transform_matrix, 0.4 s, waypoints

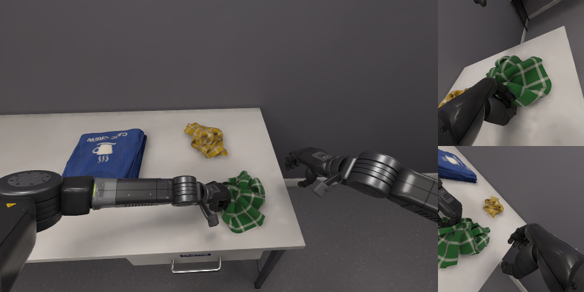R 424 -251 1003, 20 7 -98, 92 34 21, 42, tips 15 18 124, 21 75 125, 4 76 126, -13 76 122, -28 78 110. L 418 -26 835, 1 -1 -100, -57 82 -2, 1, tips 17 -42 121, 21 -57 124, 4 -60 124, -13 -58 122, -28 -60 109. Base. Head -3 45. Camera 73 -6 1485, 71 -4 -70, -5 -100 0
right matrix: -0.343 0.918 0.199 0.424 0.939 0.335 0.071 -0.251 -0.002 0.211 -0.977 1.003; gripper: 0.042; thumb: 0.015 0.018 0.124; index: 0.021 0.075 0.125; middle: 0.004 0.076 0.126; ring: -0.013 0.076 0.122; little: -0.028 0.078 0.110
left matrix: -0.819 -0.574 0.011 0.418 -0.574 0.818 -0.011 -0.026 -0.003 -0.016 -1.000 0.835; gripper: 0.001; thumb: 0.017 -0.042 0.121; index: 0.021 -0.057 0.124; middle: 0.004 -0.060 0.124; ring: -0.013 -0.058 0.122; little: -0.028 -0.060 0.109
base: 0.000 0.000 0.000
head: -0.051 0.780

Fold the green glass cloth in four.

right matrix: -0.343 0.918 0.199 0.424 0.940 0.335 0.071 -0.251 -0.002 0.212 -0.977 1.003; gripper: 0.043; index: 0.021 0.076 0.125; ring: -0.013 0.075 0.122
left matrix: -0.819 -0.574 0.002 0.416 -0.574 0.819 -0.001 -0.023 -0.001 -0.002 -1.000 0.833; gripper: 0.000; thumb: 0.017 -0.048 0.120; index: 0.020 -0.052 0.123; middle: 0.004 -0.057 0.124; ring: -0.013 -0.055 0.122; little: -0.028 -0.057 0.109
